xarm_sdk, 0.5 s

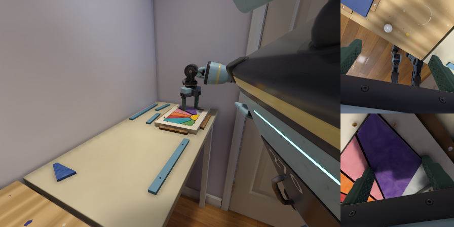R 269 -649 36, 0 0 -100, -79 -62 0, 78. L 523 207 272, 0 0 -100, 0 -100 0, 110. Base. Camera 306 192 336, 9 -92 -37, -100 -9 -1
right.set_servo_cartesian([269.4, -649.4, 36.0, -179.9, 0.2, -52.0])
right.set_gripper_position(603)
left.set_servo_cartesian([523.0, 207.3, 272.0, 179.9, -0.1, 0.1])
left.set_gripper_position(850)
base.move(0.0, 0.0, 0.0)

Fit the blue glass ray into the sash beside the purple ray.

right.set_servo_cartesian([269.1, -649.0, 44.0, -179.8, 0.2, -52.0])
right.set_gripper_position(719)
left.set_servo_cartesian([522.9, 207.4, 272.0, 179.9, -0.1, 0.1])
base.move(-0.2, 0.2, 0.0)
